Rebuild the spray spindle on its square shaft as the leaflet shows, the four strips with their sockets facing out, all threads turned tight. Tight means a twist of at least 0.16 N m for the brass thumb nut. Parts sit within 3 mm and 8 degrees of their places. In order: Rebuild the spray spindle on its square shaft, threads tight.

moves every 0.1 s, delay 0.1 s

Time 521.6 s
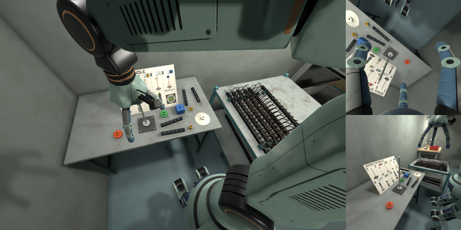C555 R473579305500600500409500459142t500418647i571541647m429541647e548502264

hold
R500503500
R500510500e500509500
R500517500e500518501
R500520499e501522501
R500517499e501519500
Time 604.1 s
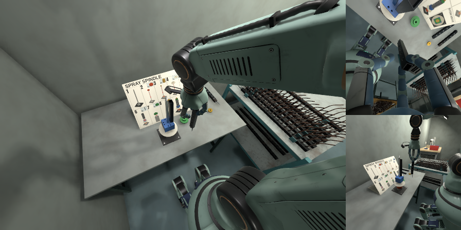C555 R522597324515598516570478568028t500469647i516506650m484505650e554501249

R487467500502465498500
R487469499502465498500
R485470497502465498500
R481473496502465499500
R476484492502465500500
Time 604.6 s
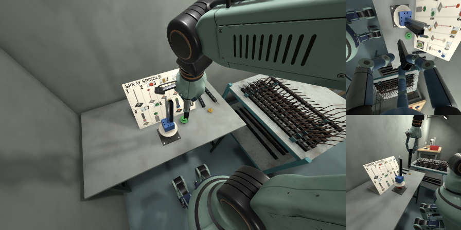C555 R514579324505596527512473595028t500469647i516506650m483505650e563502241

R473498489502467500500
R476511491502472500500
R481520495501478500500
R487518500501486501500
R493511503501494501500
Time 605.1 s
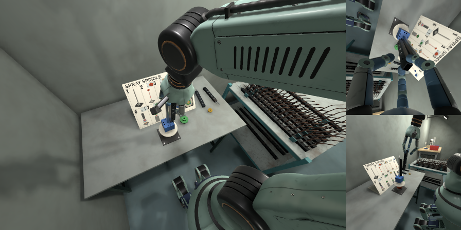C555 R501582320490595529463469588028t500469647i516506650m483505650e567503242

R497505502
hold
hold
hold
R500501500499500500500
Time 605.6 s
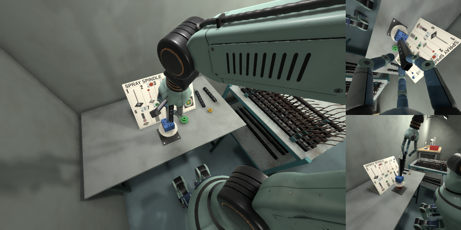C555 R500584321489595530461469586028t500469647i516506650m483505650e566502244

R500501502499499500500
R499502505498499500500
R498503507496499499500
R496504510495498499500
R495504512494498499500
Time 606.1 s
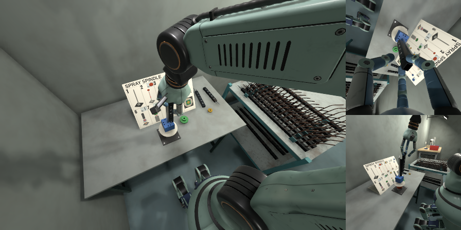C555 R499586323489596525459473587028t500469647i516506650m483505650e562502245

R496505511494499498500
R497505510495499498500
R498504507497499499500
R498503505498499500500
R499502503
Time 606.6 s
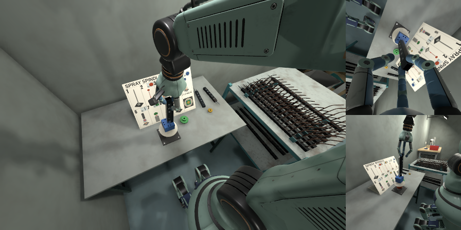C555 R497588328491598516456482588028t500469647i516506650m483505650e554501253

hold
hold
R500500499
hold
R500500500
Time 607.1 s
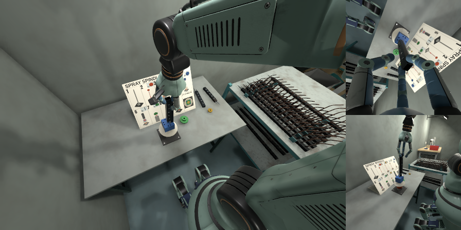C555 R497589328491598515456482588028t500469647i516506650m483505650e553501254

hold
hold
hold
R501501499
hold
R501501499
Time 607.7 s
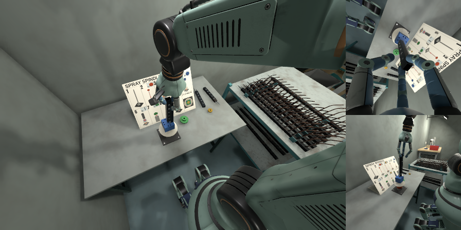C555 R497589328491598515456482588028t500469647i516506650m483505650e553501254

hold
R501500499
R501502499
R501504500
R501505500499500499500
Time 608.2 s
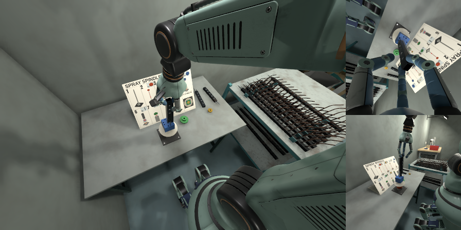C555 R498590328491598515456482588028t500469647i516506650m483505650e553501253

R500505500
R500505500500500500500
R500506500
R500506500
R499506500
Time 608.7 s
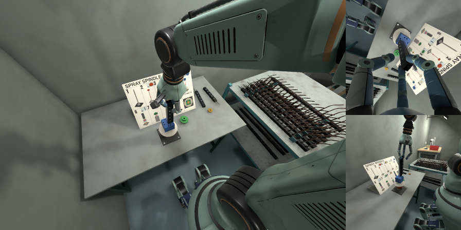C555 R498593328491599515456483588028t500469647i516506650m483505650e552501254

R499505500
R500505500
R500505500
R499505500
R499505501
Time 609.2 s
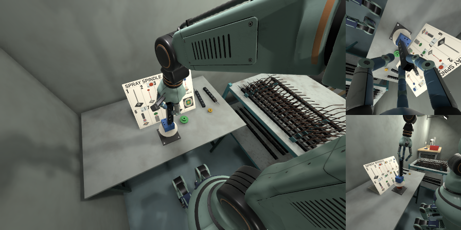C555 R497596328491599515456483588028t500469647i516506650m483505650e552501256

R500506501
R500506500
R500505500
R500505500
R500505500
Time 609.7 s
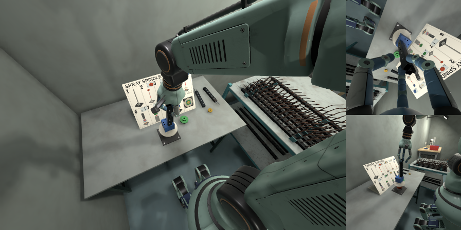C555 R497599328492599515456483588028t500469647i516506650m483505650e551501257

R500505500
R500506500
R500506499
R500499500
hold
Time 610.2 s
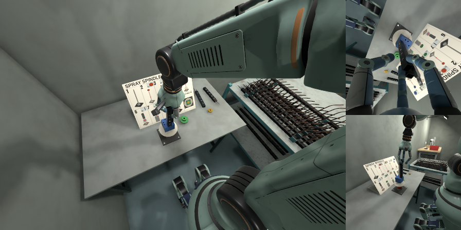C555 R497602328492599515456483588028t500469647i516506650m484505650e550501258

hold
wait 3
Ri500501500m501502499
R500500499i506504500m490506500
Ri509505500m491505499
R500500500i509505500m490505500
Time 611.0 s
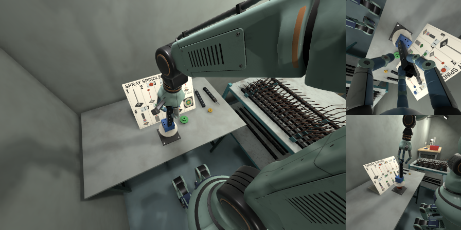C555 R497601328491599515456483588031t500469647i518507650m481507650e550501258

Ri502502499m498503499
Ri498501498m503502499
Ri496500497m505501498
Ri498501498
hold
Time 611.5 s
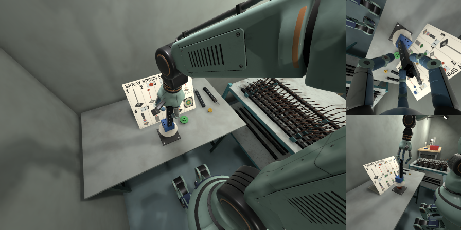C555 R497601328491599515456483588038t500469647i522511648m477512648e550501258

hold
R503495495i506504499m494504499
R506489489
R511480481500502500500i505503500
R516473478500505500500
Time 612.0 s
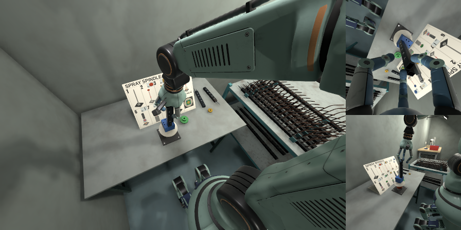C555 R499599326491599515456483588043t500469647i525514646m475514647e552501255

R527472490498514499500
R537475508495525499500
R541489528493534499500
R542506541492539498500
R538519546492542499500
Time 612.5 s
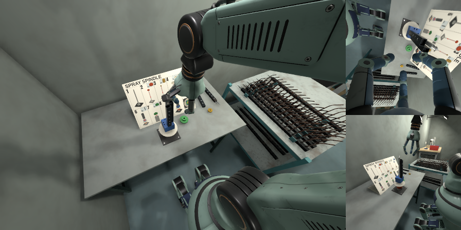C555 R514587326496599511489488599046t500469647i527516647m473516646e554501245

R533526545492544501500
R529530542493544502500
R526532539494544503500
R524534537495544504500
R523535536495544505500
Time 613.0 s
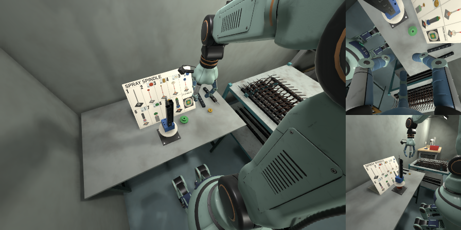C555 R531600348496600497564505577046t500469647i527516647m473516646e543503271

R521535534496544507500
R520537532498544507500
R519538531500544507500
R519539531501544507500
R519541531502544507500
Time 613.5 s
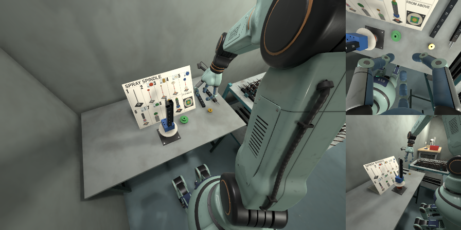C555 R541619367481598499598519505046t500469647i527516647m473516646e545512294

R517543531503544507500
R517546531504544507500
R517549531505543505500
R517553530506542504500
R515554527506538502500
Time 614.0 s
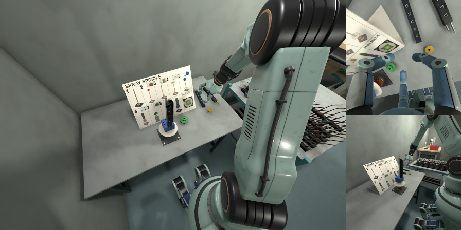C555 R550642385476595521568532434047t500469647i527516647m473516646e551523311

R511549520504530501500
R507540514502522500500
R505528508501514499500
R502517503501508499500
R500508501
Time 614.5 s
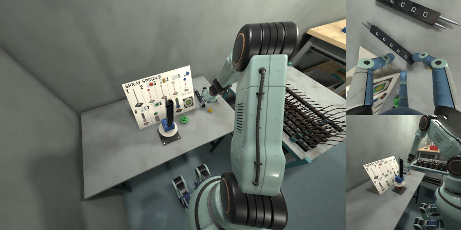C555 R556665395488593535528537411047t500469647i527516647m473516646e552536325

R500503500500501500500
hold
hold
hold
R501504499
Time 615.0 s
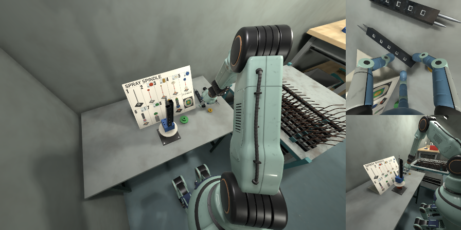C555 R556667395489593536525537411047t500469647i527516647m473516646e551538326

R502507499500501500500
R502509499
R501509499
R500509500
R500507500
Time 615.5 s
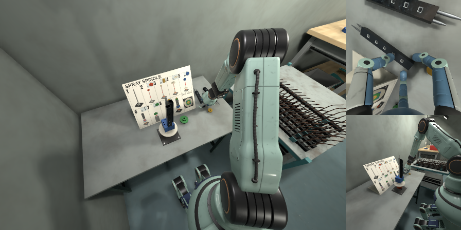C555 R556671395490593536525537411047t500469647i527516647m473516646e552540327

hold
hold
hold
Ri492495502m508496502
hold
Ri492495502m508496502
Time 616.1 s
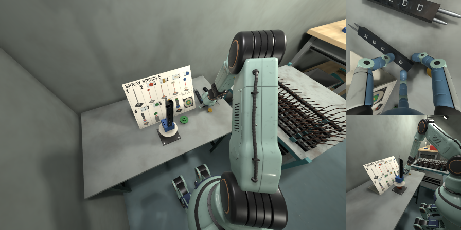C555 R556673395490593536525537411042t500469647i524514648m475514648e552541328

Ri489494499m510494500
Ri488494498m511493499
Ri490494497m511493497
Ri485493495m515493496
Ri485495495m515495495
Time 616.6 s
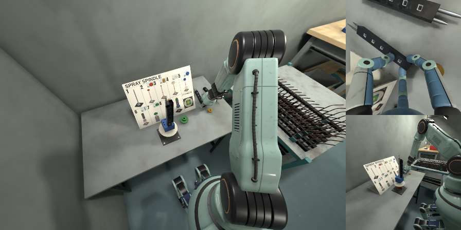C555 R556673395490593536525537411029t500469647i516506649m483507650e552541328

Ri485497495m514497495
Ri486499495
hold
hold
R500494501
R500488501499501499500
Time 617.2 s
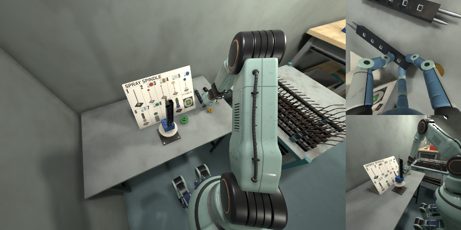C555 R556673395490593536525537411028t500469647i516505650m483505650e552541328

R499482500497500499500
R499478500496500499500
R500474501495500498500
R500471501493500498500
R499464502489500498500
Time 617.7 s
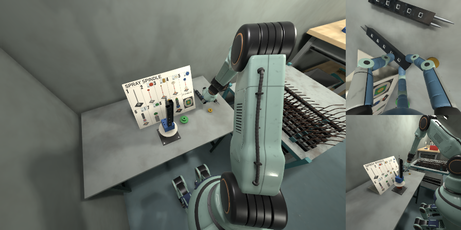C555 R556662395492595531525532409028t500469647i516505650m483506650e551535323

R500456502486500496500
R501453502483500495500
R500451502482501495500
R500451502482501495500
R499449502483500495500
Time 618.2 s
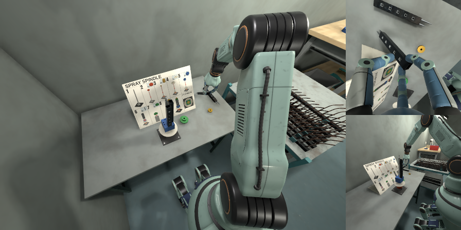C555 R556639395499600505526505404028t500469647i516505650m483505650e549530319

R498445501486500496500
R497441500490500498500
R492439497494498499500
R486439494496496499500
R476442490497491499500
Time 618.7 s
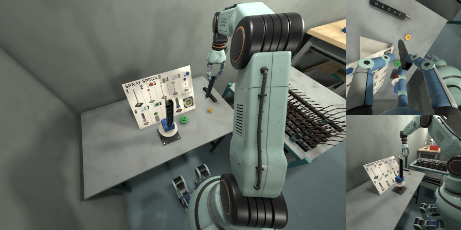C555 R555608394506599484526483405027t500469647i516505650m483505650e547530319

R469448487497485499500
R462454483497481499500
R456459479497478498500
R452465477497475498500
R449471475497473498500
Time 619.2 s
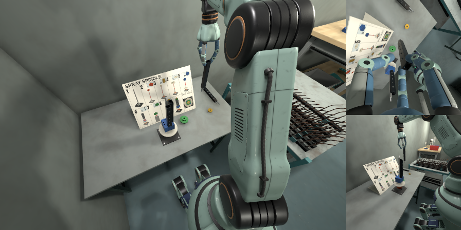C555 R538580386514598483552478417028t500469647i516505650m483505650e539523310

R447476473497471497500
R446480470498471497500
R446485468498470498500
R446489467499470498500
R447493466499471498500
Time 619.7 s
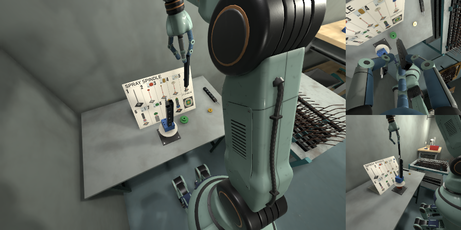C555 R510567370527596491586472457028t500469647i516505650m483505650e529516297

R447497463499472498500
R449502461499473499500
R453506459500474500500
R457511456500476501500
R464517454499480501500
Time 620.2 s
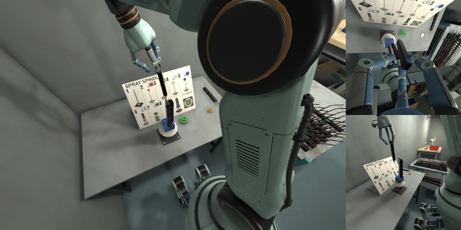C555 R482567349531595508594468507028t500469647i516505650m483505650e524511284

R477525456499484501500
R492531462499488501500
R509529476499494501500
R519524490499498501500
R518515498
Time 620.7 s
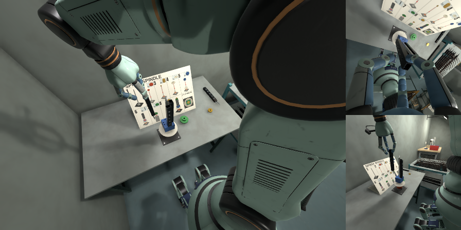C555 R473581329528595516589468533028t500469647i516505650m483505650e528507276

R512508501
R506503502
hold
hold
R500500500
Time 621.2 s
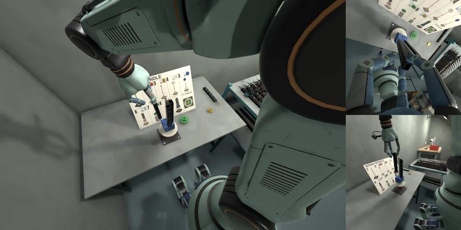C555 R479585329527595515589469533028t500469647i516505650m483505650e532506274

hold
hold
hold
hold
hold
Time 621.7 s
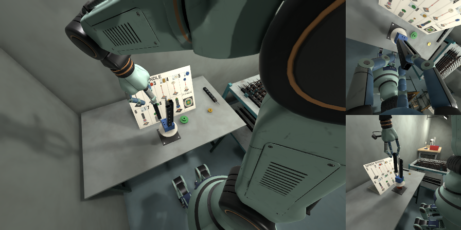C555 R479585329527595515589469533028t500469647i516505650m483505650e532506274

R501500500
R502501501
R505502502499499501500
R507502503498498502500
R510502504497498503500
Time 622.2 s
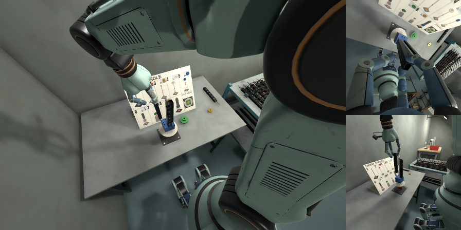C555 R480586329526595514589470534028t500469647i516505650m483505650e533505274

R512502504497498503500
R512503505497498503500
R511503504497499503500
R508503503497499502500
R506502502
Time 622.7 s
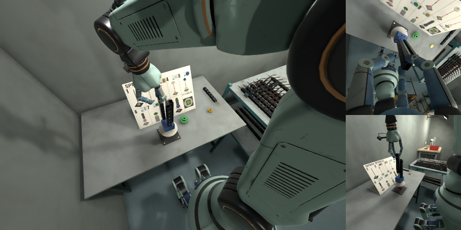C555 R486588331520597509590478539028t500469647i516505650m483505650e537504272

R503502502
hold
hold
hold
hold
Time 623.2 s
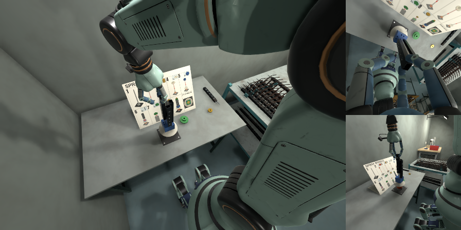C555 R487588332520598508589478539028t500469647i516505650m483505650e537504272

R499501499
R498501499
R498501499
R497501499500500501500
R497501498
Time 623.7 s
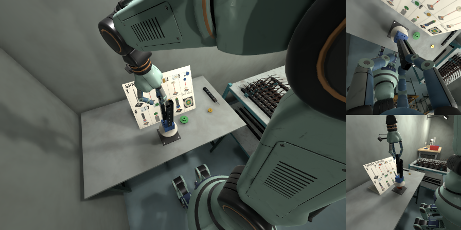C555 R486589332520598508589478539028t500469647i516505650m483505650e537504272

R497500498
R498501499
R499504500
R500506500
R500505500
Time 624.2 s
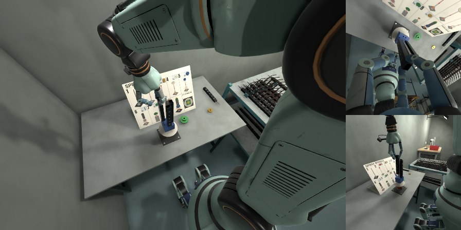C555 R485590331519598508589479539027t500469647i516505650m483505650e536505273

R500499500
hold
hold
hold
hold
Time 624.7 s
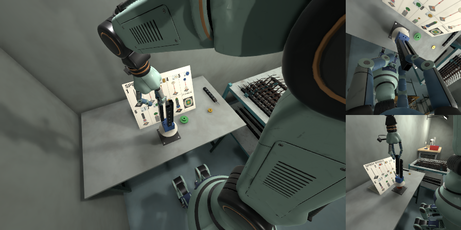C555 R485590331519598508589479539027t500469647i515505650m484505650e536505273

hold
R500498500
R500496500
hold
hold
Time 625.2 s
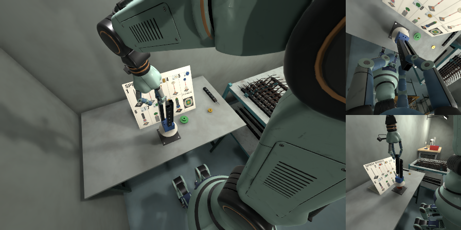C555 R485589331519598508589479539027t500469647i515505650m484505650e536504272

hold
hold
hold
R501500500
R502500500
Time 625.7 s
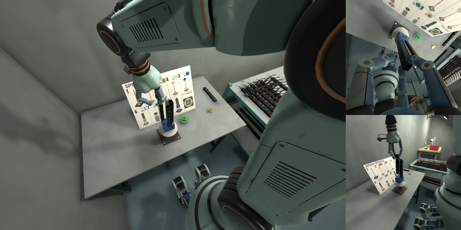C555 R485589331519598508589479539026t500469647i515505650m484505649e536504272

R503500500
R503500501
R503500501
R503501501
R502502500
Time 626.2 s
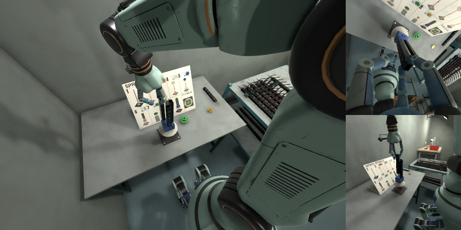C555 R487589331519598508589479539026t500469647i515505649m484505649e537504272

R501503500
R500505500
R500506500
R500506500
R500505500
